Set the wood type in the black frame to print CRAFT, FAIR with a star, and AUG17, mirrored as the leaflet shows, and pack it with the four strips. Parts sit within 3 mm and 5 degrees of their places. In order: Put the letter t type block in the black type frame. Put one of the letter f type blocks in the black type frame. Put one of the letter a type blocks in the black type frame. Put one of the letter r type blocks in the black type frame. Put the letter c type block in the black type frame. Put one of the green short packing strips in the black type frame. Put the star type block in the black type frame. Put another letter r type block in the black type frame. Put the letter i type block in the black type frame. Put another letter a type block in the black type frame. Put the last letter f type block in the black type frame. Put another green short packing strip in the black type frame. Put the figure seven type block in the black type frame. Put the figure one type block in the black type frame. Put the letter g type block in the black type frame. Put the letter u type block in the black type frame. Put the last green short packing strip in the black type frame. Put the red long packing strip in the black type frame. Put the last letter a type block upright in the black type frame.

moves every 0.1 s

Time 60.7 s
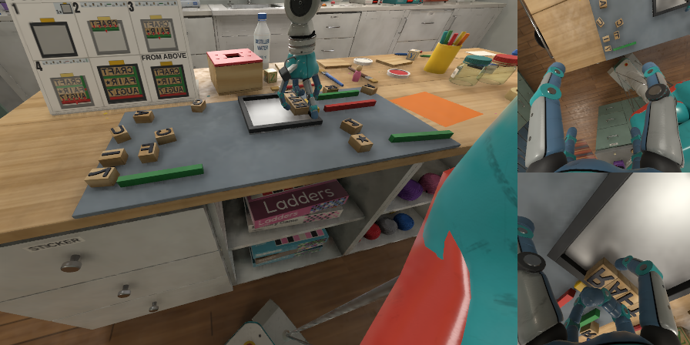C545 R528559375510599502478500597068t500402605i530500623m500483579r465500623e573463345 L418434294500600500574500567126t500573623i573500623m500427623r427500623e424414230 E458545

R500490499
R495484497
R488482495500499500500
R475487490500498501500
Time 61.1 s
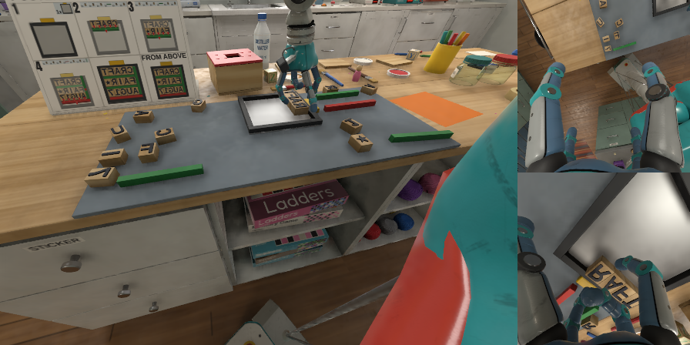C545 R526554374510599503477500597068t500402605i530500623m500483579r465500623e573460344 L418434294500600500574500567126t500573623i573500623m500427623r427500623e424414230 E458545

R461493484499497502500
R453496480499496501500e466503505
R449498479500496501500e462503504
R448499479500496502500e461505502
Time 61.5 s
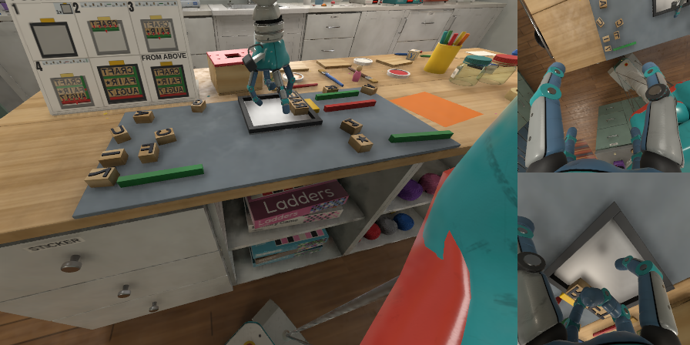C545 R506553367508600502472500596068t500402605i530500623m500483579r465500623e560461346 L418434294500600500574500567126t500573623i573500623m500427623r427500623e424414230 E458545

R448499478499496502500
R448498478499496502500
R447498478500496502500
R447498479500496502500
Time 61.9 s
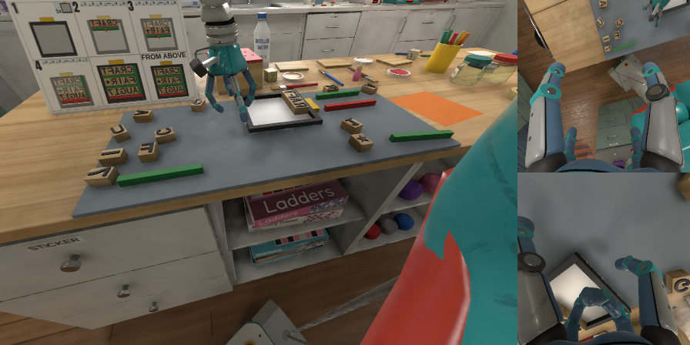C545 R483552359505600502465500594068t500402605i530500623m500483579r465500623e543464347 L420433295500600500574500568126t500573623i573500623m500427623r427500623e426413231 E458545

R448498479499496503500
R449499478499496503500
R449499478500496502500
R452498480500496502500
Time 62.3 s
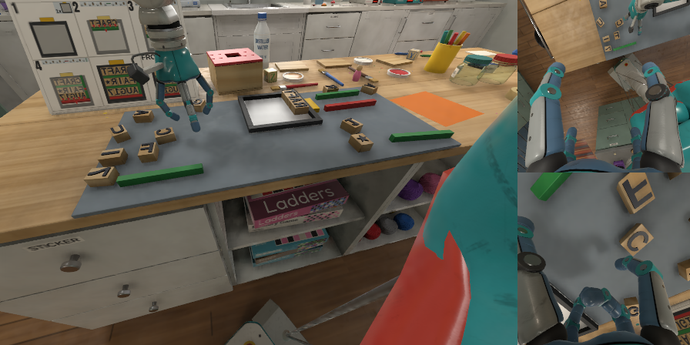C545 R459552350502600501459500591068t500402605i530500623m500483579r465500623e524469341 L420433295500600500574500568126t500573623i573500623m500427623r427500623e426413231 E458545

R459498483500496502500
R474499489
R488499494
R496498498
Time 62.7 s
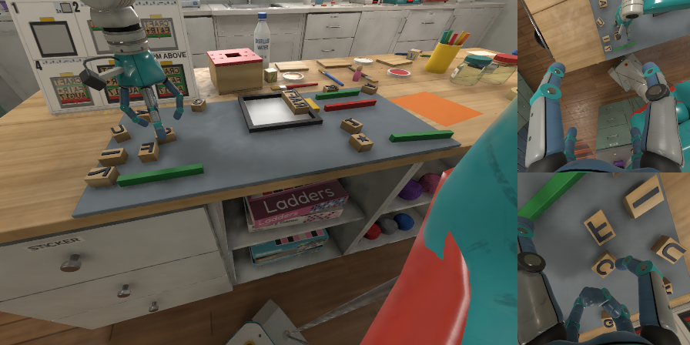C545 R447552345500600500456500590068t500402605i530500623m500483579r465500623e513472334 L420433295500600500574500568126t500573623i573500623m500427623r427500623e426413231 E458545

R499498499
hold
hold
hold
R501500500500499500500
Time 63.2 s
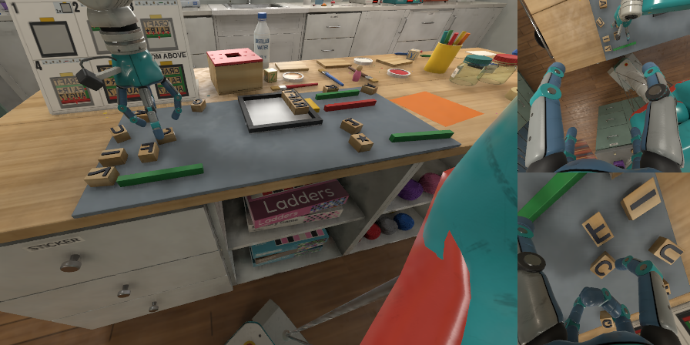C545 R446552344500600500456500590068t500402605i530500623m500483579r465500623e513472334 L420433295500600500574500568126t500573623i573500623m500427623r427500623e426413231 E458545

R501503501
R501508501500499500500
R501512500500499500500
R501514500
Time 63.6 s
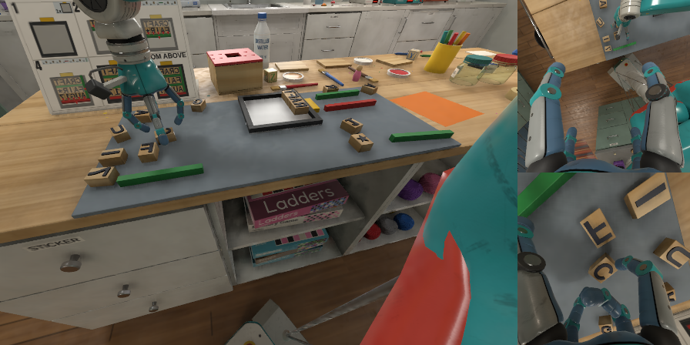C545 R447556345500600500455500589068t500402605i530500623m500483579r465500623e512475333 L420433295500600500574500568126t500573623i573500623m500427623r427500623e426413231 E458545

R501514500
R500509499
R500504499
R501501499
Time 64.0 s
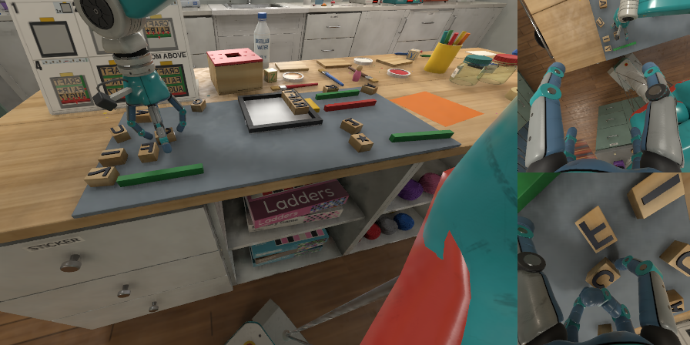C545 R446560345500600500455500589068t500402605i530500623m500483579r465500623e512478332 L420433295500600500574500568126t500573623i573500623m500427623r427500623e426413231 E458545

hold
hold
hold
Ri492500500r508500500
Ri490500500r512500501
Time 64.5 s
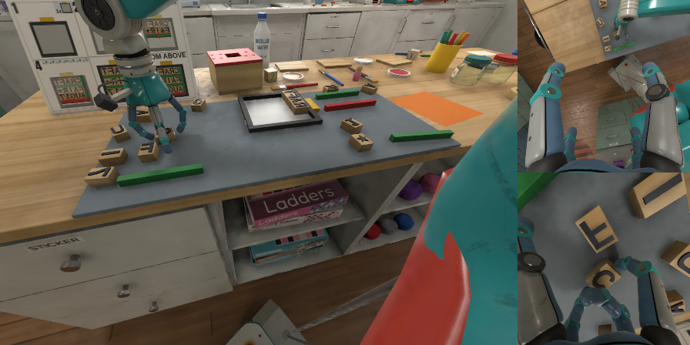C545 R447560345500600500455500589068t500402605i527500623m500483579r468500623e512478332 L420433295500600500574500568126t500573623i573500623m500427623r427500623e426413231 E458545

Rr512500500
Rr510500500
Ri494500499r514500497
Ri490500498r515500497
